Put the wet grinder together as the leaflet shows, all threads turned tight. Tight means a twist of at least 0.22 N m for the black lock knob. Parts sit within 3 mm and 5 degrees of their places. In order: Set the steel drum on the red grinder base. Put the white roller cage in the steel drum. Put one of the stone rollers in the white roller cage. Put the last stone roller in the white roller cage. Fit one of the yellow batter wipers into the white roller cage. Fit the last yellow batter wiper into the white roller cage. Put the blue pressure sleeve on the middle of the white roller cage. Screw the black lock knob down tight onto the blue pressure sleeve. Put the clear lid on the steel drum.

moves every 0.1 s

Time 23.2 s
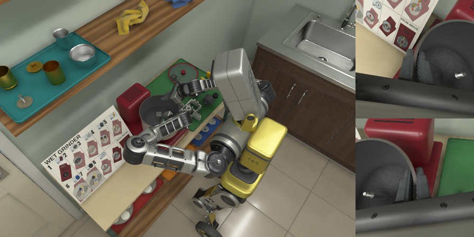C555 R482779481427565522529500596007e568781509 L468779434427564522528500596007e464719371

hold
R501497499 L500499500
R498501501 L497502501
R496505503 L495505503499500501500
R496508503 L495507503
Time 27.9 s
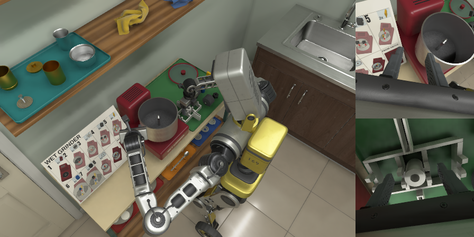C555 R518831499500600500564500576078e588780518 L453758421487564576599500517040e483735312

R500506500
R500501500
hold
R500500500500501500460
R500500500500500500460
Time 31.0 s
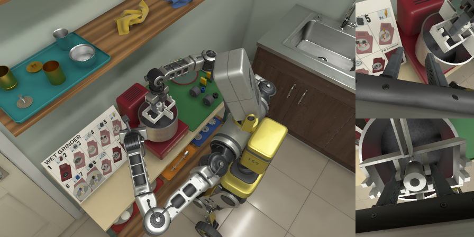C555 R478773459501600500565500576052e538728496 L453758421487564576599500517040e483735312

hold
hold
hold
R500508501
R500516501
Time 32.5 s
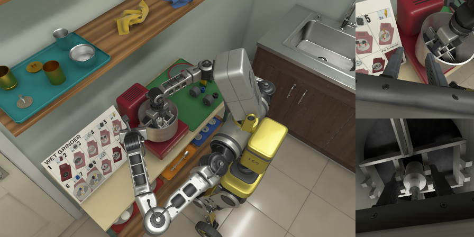C555 R477803458501600499565500576052e538744496 L453758421487564576599500517040e483735312

R500506500
hold
hold
R500501500499500500510
hold
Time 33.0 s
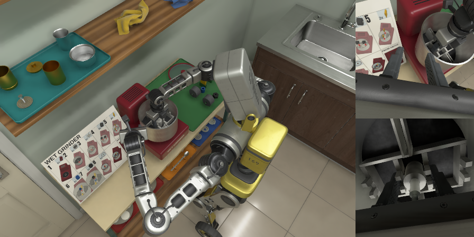C555 R477804458500600500565500576062e538744496 L453758421487564576599500517040e483735312

hold
R500499500500500499500
R500497500
R500487500
R500475500
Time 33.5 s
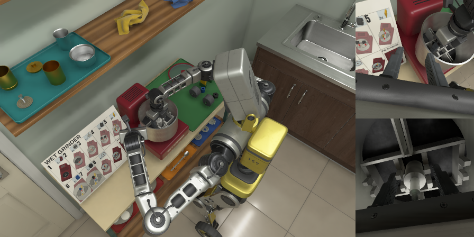C555 R477802458501600499565500576062e538743496 L453758421487564576599500517040e483735312

R502461502
R506452505
R513452511
R521457516500500500500
R529469523
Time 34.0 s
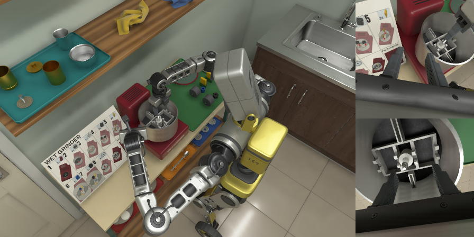C555 R482778463501600499565500576062e542732502 L453758421487564576599500517040e483735312

R536481529
R540493532
R541502533500500500500
R540510532
R540515532500500499503
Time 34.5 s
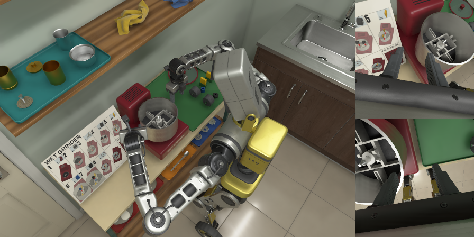C555 R503775480500600500565501576062e562731520 L453758421487564576599500517040e483735312

R539519531
R538522530
R537524530500500500500
R536525529
R535527528
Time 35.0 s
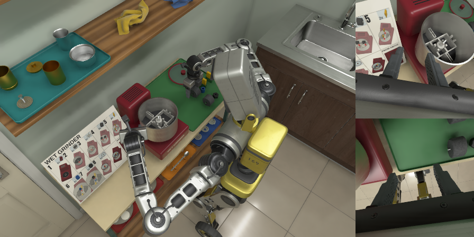C555 R524787496500600499565501576065e588739529 L453758421487564576599500517040e483735312

R535528528
R534530527
R533531526
R531534525
R529535523
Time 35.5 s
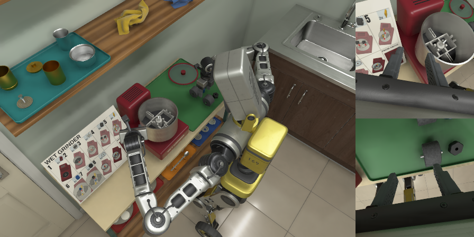C555 R542804511500600499565500576065e612744529 L453758421487564576599500517040e483735312

R522532518
R515527512
R507516506
hold
hold
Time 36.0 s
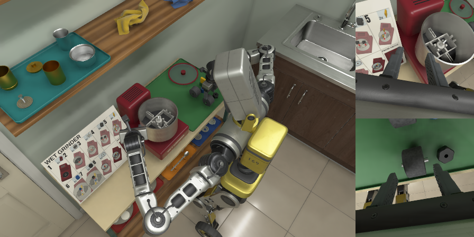C555 R549816517500600499565500576065e619746528 L453758421487564576599500517040e483735312

hold
hold
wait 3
R500507500
R500515500
R500519500
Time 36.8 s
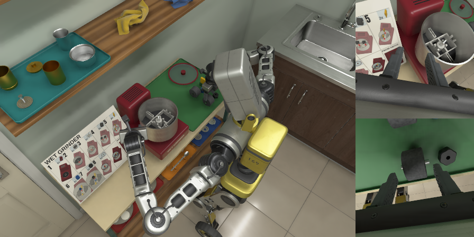C555 R549820517500600500565500576065e619747528 L453758421487564576599500517040e483735312

R500519500e496502501
R500513500
hold
R500501500
R500501500500500500460
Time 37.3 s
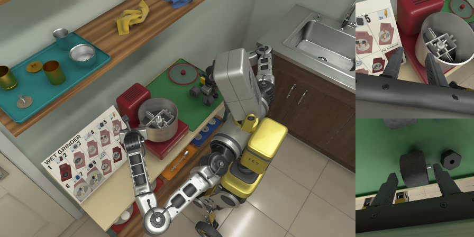C555 R549824517500600500565500576062e617748528 L453758421487564576599500517040e483735312

R500500500500500500460
R500500500500500500460
R500500500500500500490
R500498500500500500490
R500488500500500500490
R500476500
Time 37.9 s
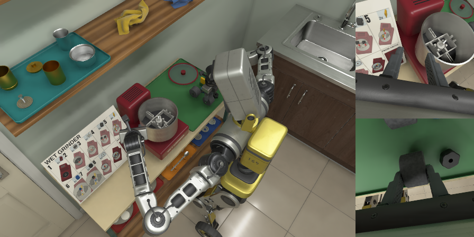C555 R549821517500600499565500576041e617748528 L453758421487564576599500517040e483735312

R498464499
R496455497
R491450492
R486451488
R480454483
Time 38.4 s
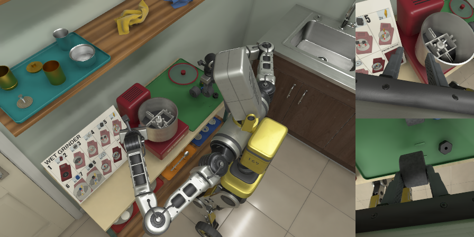C555 R544797513500600500565500576041e616743529 L453758421487564576599500517040e483735312

R475457480e468487506
R472460477e463485504 Le501497500
R470464475e459484502
R468468473
R466470472
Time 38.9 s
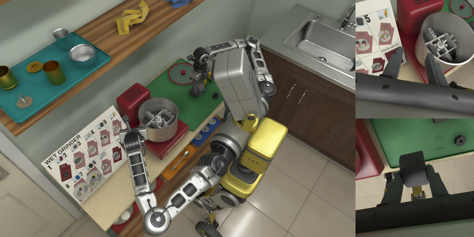C555 R528777499500600500565500576041e595735530 L453758421487564576599500517040e483734312

R464472471
R463475470500500501500
R463478469
R463480468
R462483468e456484476
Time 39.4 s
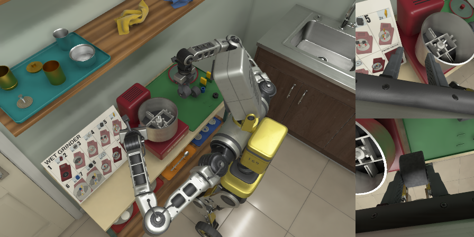C555 R508765482500600500565500576041e569727523 L453758421487564576599500517040e483734312

R461486467e460478472
R460489467e462480469
R459492467e462487466
R460498466
R460504466
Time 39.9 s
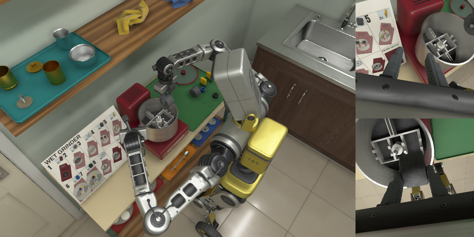C555 R486761464500600500565500576041e547720505 L453758421487564576599500517040e483734312

R461511468
R463519470
R469530475
R476538480
R486537489
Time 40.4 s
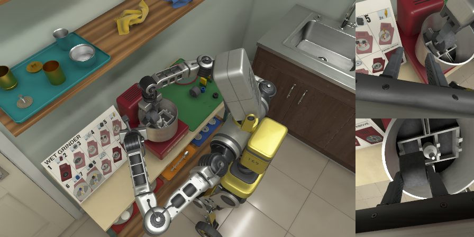C555 R470776449500600500565500576041e533726485 L452758421487564576599500517040e483734312

R494530496
R498517500
hold
hold
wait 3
R501499500
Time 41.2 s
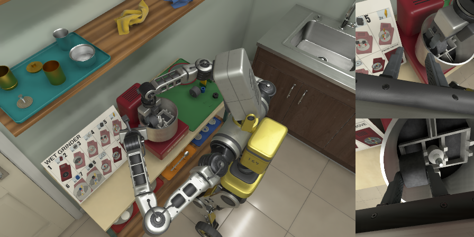C555 R468783449500600500565500576041e532730484 L453758421487564576599500517040e483734312

hold
hold
hold
R500506500
R500513500
R501517500
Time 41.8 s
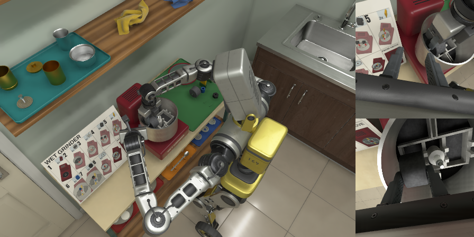C555 R469786449500600500565500576041e532732485 L453758421487564576599500517040e483734312

R500517500
R500517500
R500515500
R501512500
R500510500
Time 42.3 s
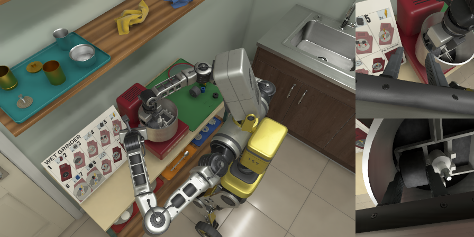C555 R469795449500600500565500576041e532737485 L453758421487564576599500517040e483734312

R500505500
hold
hold
R500502500500500500510
R500502500500500500508
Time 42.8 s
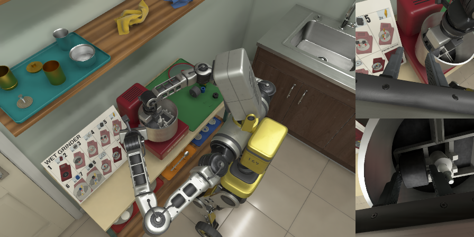C555 R469797449499600500565501576051e531737485 L453758421487564576599500517040e483734312

hold
hold
R500492500
R500479500
R502465503
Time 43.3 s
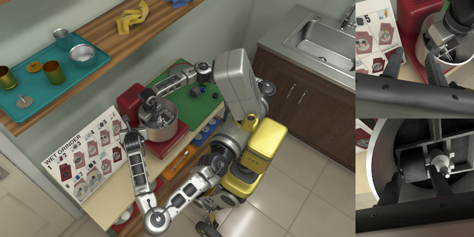C555 R469790449499600500565501576049e532735485 L453758421487564576599500517040e483734312

R506455508
R513455518
R522464529
R528477538
R531489543500499499500
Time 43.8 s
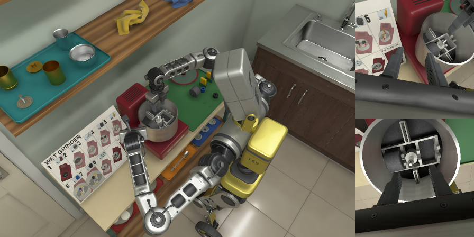C555 R479772463499600500565501576049e540725498 L453758421487564576599500517040e483734312

R532500545
R532506545
R532511544500500499503
R532515543
R531517542500500500510
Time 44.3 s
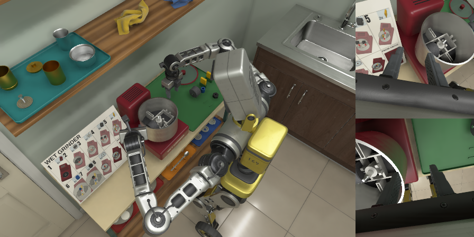C555 R497777488500600500564500577062e560728517 L453758421487564576599500517040e483734312

R531519542
R530521541500500500503
R530523540
R529525540
R529526540
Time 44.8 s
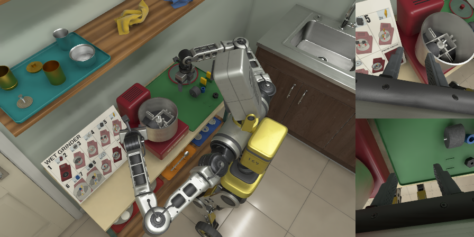C555 R513789510499600500564501577065e581735528 L453758421487564576599500517040e483734312

R528528539
R527531537
R526533535e527508503
R525535534
R520535528
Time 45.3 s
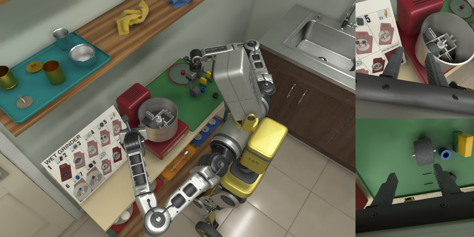C555 R527807530500600499564501577065e598741530 L453758421487564576599500517040e483734312

R514533519
R507524511
R503511504
hold
hold
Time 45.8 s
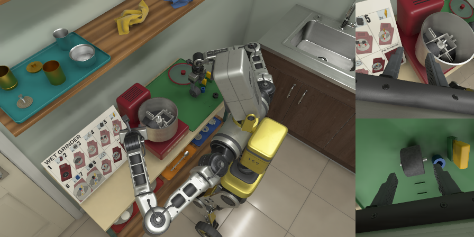C555 R530816534500600500564501577065e601745530 L453758421487564576599500517040e483734312

hold
hold
hold
R499499500
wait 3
R498509500
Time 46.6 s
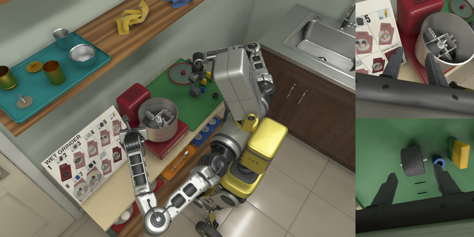C555 R530816534499600500564501577065e601745530 L453758421487564576599500517040e483734312

R497517500500501500500
R498520500
R499518500
R500511500
R500505500
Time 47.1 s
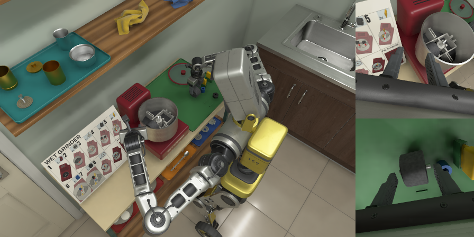C555 R529824534500600500565500576065e598748530 L453758421487564576599500517040e483734312

hold
hold
R500500500500500500460
R500500500500500500460
R500500500500500500460
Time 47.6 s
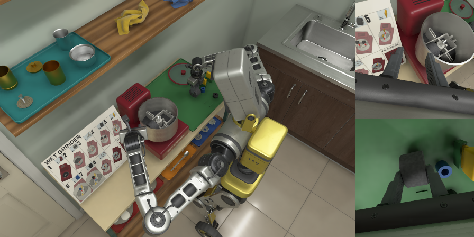C555 R529824534500600500565500576041e598748530 L453758421487564576599500517040e483734312

R500500500500500500490
R500498500500500500490
R500489500500500500490
R499476500
R498463497
R496456493
